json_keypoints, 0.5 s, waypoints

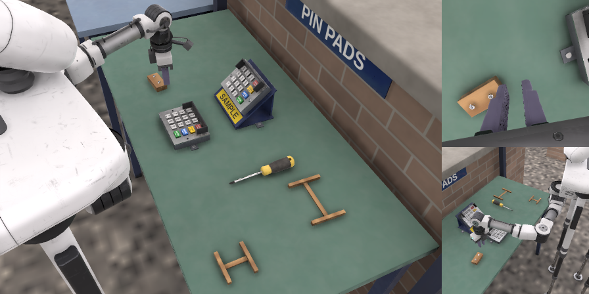R 649 402 71, 1 -1 -100, -44 -90 0, 19. Base. Camera 107 -564 913, 43 53 -73, 78 -62 1
{"arm": {"points": [647.6, 402.3, 191.3, 657.2, 419.0, 71.3, 640.3, 384.3, 71.3]}, "base": [0.0, 0.0, 0.000]}

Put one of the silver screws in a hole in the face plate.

{"arm": {"points": [646.6, 454.2, 169.5, 650.9, 473.7, 49.7, 646.4, 435.5, 49.4]}, "base": [-0.2, 0.2, 0.000]}
